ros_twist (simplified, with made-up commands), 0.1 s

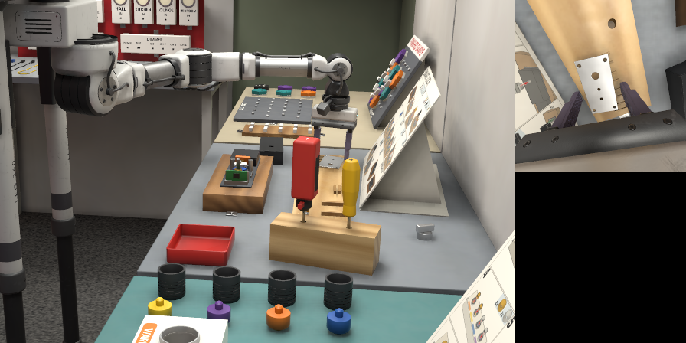R 759 387 903, -3 1 -100, -99 16 3, 67. Base. Camera 719 -1506 1405, -8 96 -28, 100 9 2

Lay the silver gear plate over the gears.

twist: {linear: {x: 0.007, y: -0.005, z: -0.047}, angular: {x: -0.02, y: 0.05, z: 0.00}}
gripper: {position: 0.067}
cmd_vel: {linear: {x: 0.000, y: 0.000}, angular: {z: 0.00}}
